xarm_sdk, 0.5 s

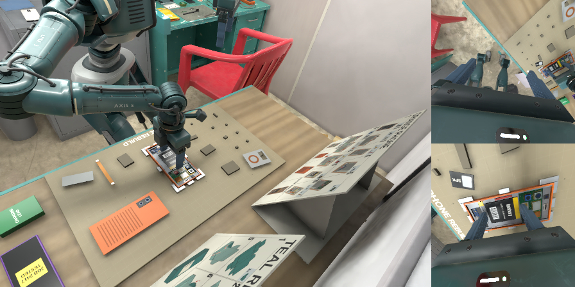R 363 -372 31, -1 1 -100, 82 -57 -1, 71. L 414 -48 273, 0 0 -100, 0 -100 0, 110. Base. Camera 543 -834 614, -9 69 -72, 96 25 12
right.set_servo_cartesian([363.5, -371.7, 31.2, -179.4, 0.0, 55.1])
right.set_gripper_position(548)
left.set_servo_cartesian([414.2, -47.7, 273.1, 180.0, 0.0, 0.1])
left.set_gripper_position(850)
base.move(0.0, 0.0, 0.0)

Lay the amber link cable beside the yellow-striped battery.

right.set_servo_cartesian([312.0, -407.3, 45.3, -179.5, 0.0, 55.1])
right.set_gripper_position(850)
left.set_servo_cartesian([414.1, -47.6, 273.1, 180.0, 0.0, 0.1])
